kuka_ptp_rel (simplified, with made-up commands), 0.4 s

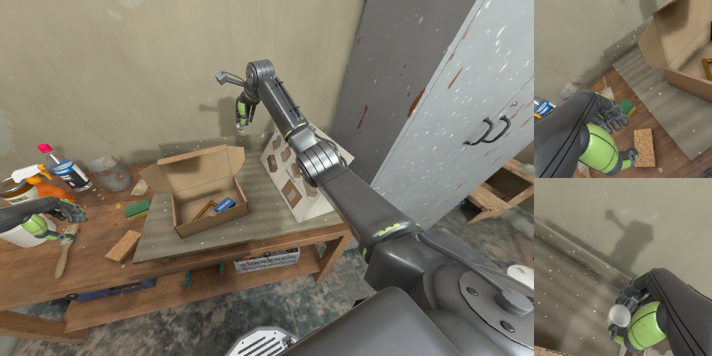R joints 78 12 -24 49 29 -83 22, 725 -196 344, 3 20 -98, 99 -13 0, 27, tips 16 25 124, 21 67 126, 4 67 125, -12 61 122, -27 63 109. L joints 61 69 -54 97 86 -57 7, 535 324 248, 1 -19 -98, -94 34 -8, 34, tips 15 -22 124, 21 -71 126, 4 -71 125, -13 -72 121, -28 -74 110. Torso joints 455. Base. Head -24 43. Camera 107 -29 659, 66 -30 -69, -41 -91 1

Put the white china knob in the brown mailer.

R: PTP_REL {A1 0.43, A2 -0.40, A3 -0.15, A4 -1.30, A5 -0.11, A6 0.60, A7 -0.24}
R: GRIP(13.0)
R: SET_thumb({thumb_x -1.5, thumb_y -0.6, thumb_z 0.0})
R: SET_index({index_x -0.5, index_y -0.9, index_z -0.8})
R: SET_middle({middle_x -0.5, middle_y -2.0, middle_z -1.1})
L: PTP_REL {A1 0.01, A2 -0.39, A3 -0.05, A4 -0.77, A5 0.16, A6 -0.06, A7 -0.50}
L: GRIP(33.4)
SET_base({forward -0.8, left -0.5, turn_left -0.02})
